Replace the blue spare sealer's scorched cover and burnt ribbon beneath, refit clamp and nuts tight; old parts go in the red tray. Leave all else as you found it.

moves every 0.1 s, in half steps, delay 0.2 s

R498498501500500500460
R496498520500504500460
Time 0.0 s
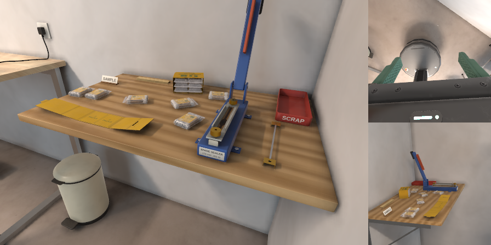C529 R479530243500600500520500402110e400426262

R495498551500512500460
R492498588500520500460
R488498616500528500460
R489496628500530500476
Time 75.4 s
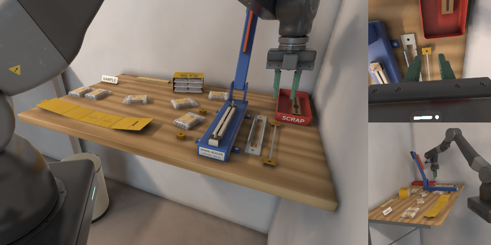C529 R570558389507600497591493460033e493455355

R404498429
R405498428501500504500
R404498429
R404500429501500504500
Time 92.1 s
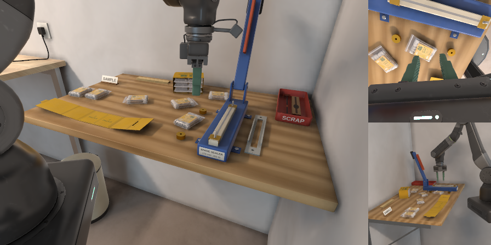C529 R508552388500600500491500400038e457431342

R448498597502508501500
R450498598502508501500
R450498598502508501500
R448498597502508501500
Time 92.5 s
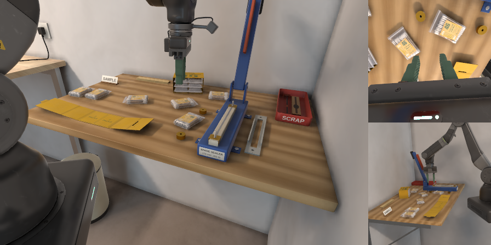C529 R497552410500600500485500401038e453434352

R448498595500508500500
R450498596500506500500
R450498598502506501500
R450498598502508501500
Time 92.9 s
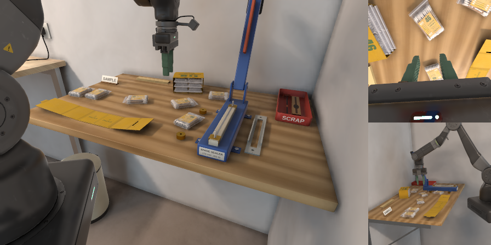C529 R486552431500600499479499402038e449439364

R450498598502508501500
R450498598502508501500
R448496595502508501500
R448498595500508500500
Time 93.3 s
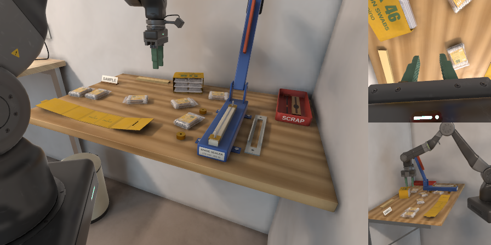C529 R476552451500600500474500403038e445448376

R450498598500508500500
R450498598502508501500
R450498598502506501500
R451498594502506501500
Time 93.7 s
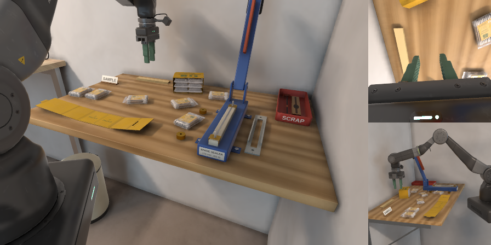C529 R464551475500600499468499405038e440460389

R457498579502506501500
R470496558502506501500
R484496531
hold
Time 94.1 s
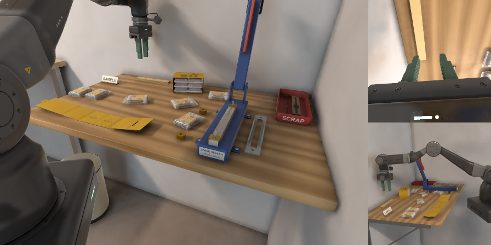C529 R454551494500600500463500407038e435479402

hold
hold
hold
hold
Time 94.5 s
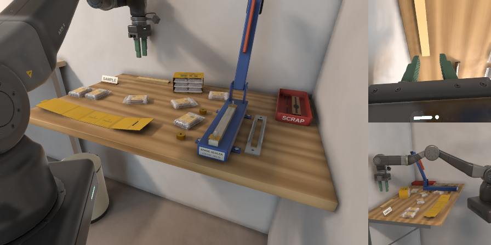C529 R453551497499600500462500407038e434485406

hold
R501498496
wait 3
R508528500507500496494
R517560505514500494500
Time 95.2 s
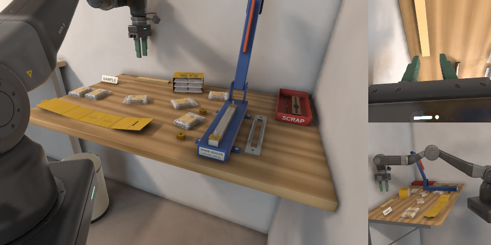C529 R453551496499600500462500407038e434485405

R522582509517500493500
R522592509517500493500
R513582504
R506562500504502499500
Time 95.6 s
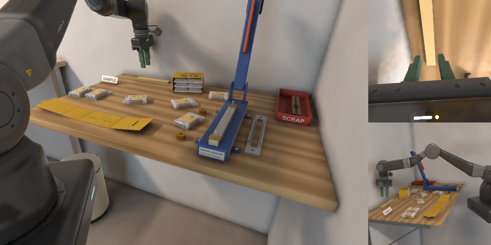C529 R457565498504599510463511408032e434483404

R502542499
R501528498
R499514498
hold
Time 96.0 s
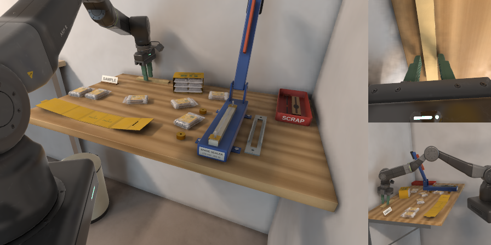C529 R458578499505599513462514409032e435486406

hold
R499500498500500500490
hold
hold
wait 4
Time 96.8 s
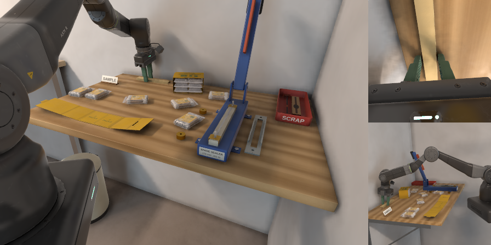C529 R458579499505599513462514409032e435487407

hold
hold
R499500498500500500496
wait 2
R499466498499500502500
R499430498498498506500
R502396494498498508500
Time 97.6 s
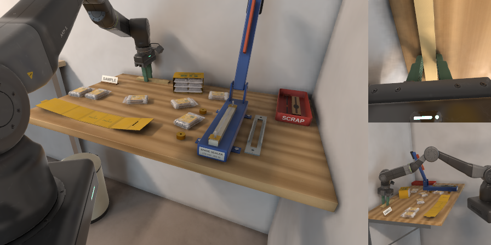C529 R458579499505599513462514409025e435487406

R505392483496500507500
R523418451496500505500
R542456416498500506500
R554480397498500508500
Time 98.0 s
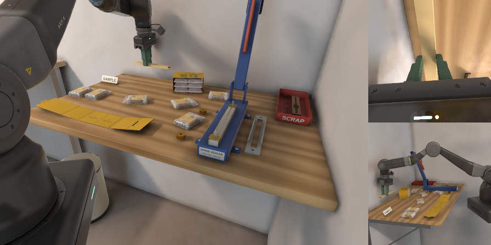C529 R459558496500599511462510408025e436480403

R555492393496500507500
R555500393496500507500
R553500393496500505500
R556498391496500505500
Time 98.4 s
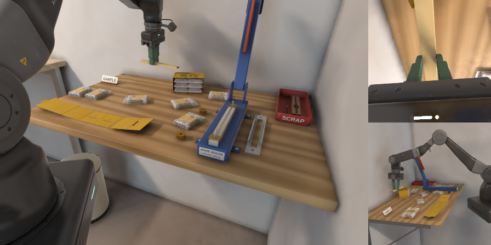C529 R469554477496599510462508408025e443461390

R555498393496500507500
R555498393496498507500
R555498393496498505500
R555498393497500503500
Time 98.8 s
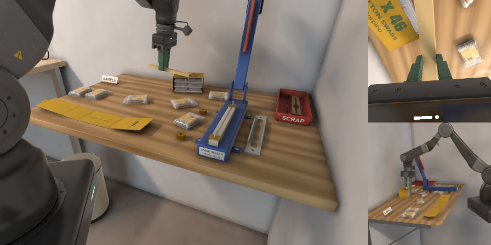C529 R482554452490599507462503408025e450450378

R555498393497500503500
R555498393
R555498393500496500500
R555498393502476499500
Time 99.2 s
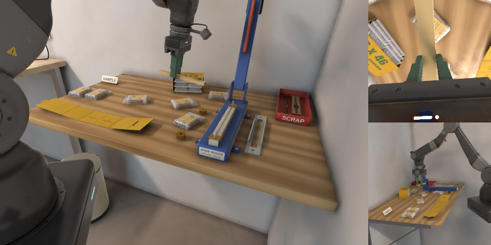C529 R495554429487599506462500407025e456443366

R557498394506448495500
R557498394510420495500
R555498393512402495500
R555498393512394493500
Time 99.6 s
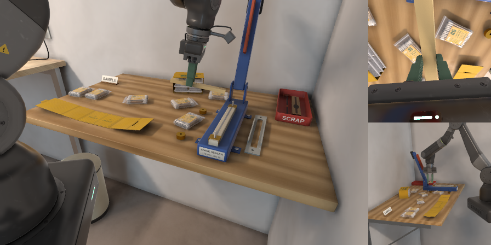C529 R507554406487599506488504401025e461438355

R553500393512392493500
R553502395512392493500
R550506402512396493500
R536522429510426495500
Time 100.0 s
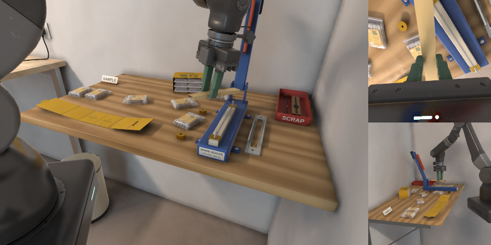C529 R519554383486599506562513423025e467435345

R521538458505458497500
R510546482501482498500
R502544494
R499528498
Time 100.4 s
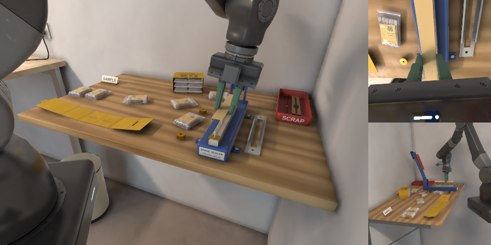C529 R526560370486599505591515461025e473436340

hold
hold
hold
hold
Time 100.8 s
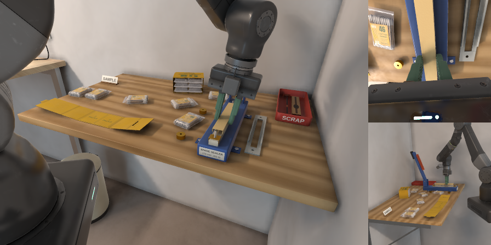C529 R527566369487599505591514461025e477438342

hold
R498498499
R496498499
hold
R498498499
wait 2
R498502499
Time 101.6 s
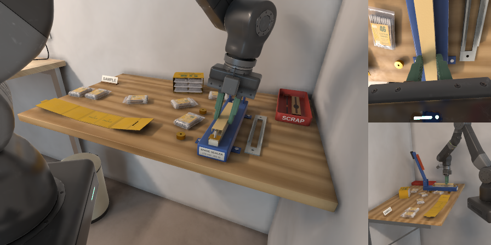C529 R526565369487599505591514461025e476438342

R498506499
R499508498
R499508498
R499510498
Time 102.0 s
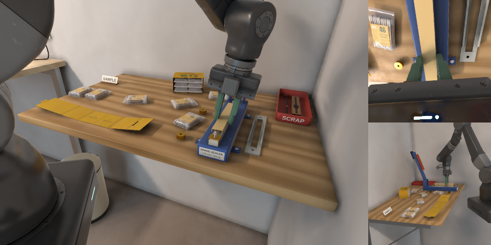C529 R526566370487599505591514461025e477439343

R498510499
R498508499
hold
hold
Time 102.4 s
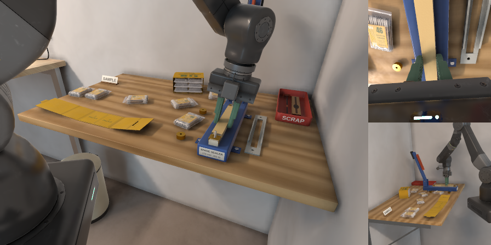C529 R526568370487599505591514461025e478440344

R497500497500500500513
hold
hold
hold
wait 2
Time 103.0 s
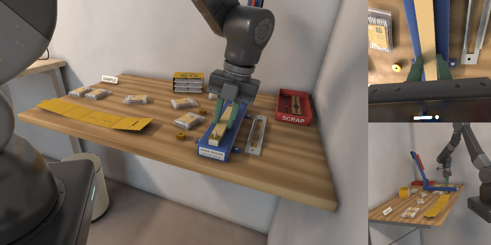C529 R526569370487599505591514461031e478440344

R500494500
R500474500
R504452499
R525442499
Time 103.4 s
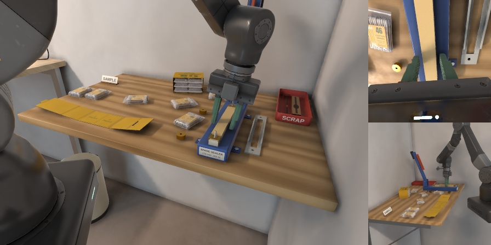C529 R526568370487599505591514461038e478440344

R554446502501500498500
R579468503498500493500
R589490504493500488500
R577500502493500483500
